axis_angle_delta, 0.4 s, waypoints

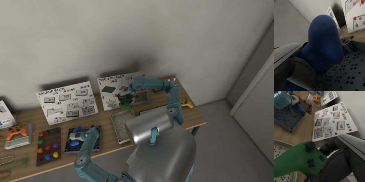R 494 -255 212, 0 0 -100, 87 49 0, 61, tips 16 9 124, 21 84 125, 4 85 125. L 688 188 27, 40 35 -85, -63 -56 -53, 0, tips 17 -40 122, 21 -53 123, 5 -48 121. Base. Camera -62 299 1207, 41 -52 -75, -81 -59 -3

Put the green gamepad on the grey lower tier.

right position: 0.0 0.1 0.0; rotation: 0.02 0.02 1.00 0.5; gripper: 4.7; thumb: 0.1 2.7 -0.4; index: -0.1 -1.8 -0.2; middle: 0.0 -1.0 -0.2
left position: 0.0 -0.1 0.5; rotation: -0.88 0.35 -0.33 0.3; gripper: 0.4; thumb: 0.0 0.5 0.0; index: 0.1 -0.5 0.0; middle: 0.0 -0.7 0.1
base: 0.0 0.0 0.0
